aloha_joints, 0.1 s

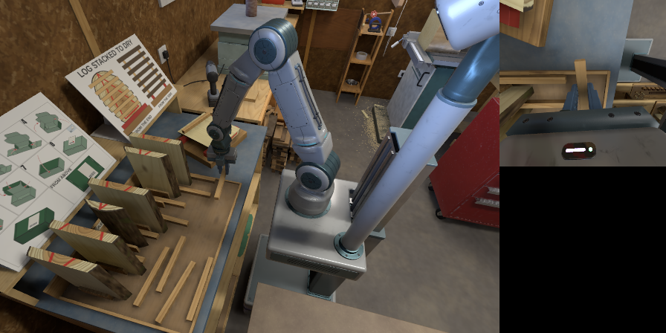R joints 18 24 4 133 -5 24 -104, 407 -85 90, -2 0 -100, -100 -9 2, 17. Torso joints 599. Base. Camera 160 547 844, 14 -67 -73, -97 -23 2
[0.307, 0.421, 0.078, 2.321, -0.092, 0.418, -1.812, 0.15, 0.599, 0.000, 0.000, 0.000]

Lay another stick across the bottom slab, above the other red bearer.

[0.396, 0.430, 0.045, 2.216, -0.053, 0.509, -1.874, 0.00, 0.599, 0.000, 0.000, 0.000]
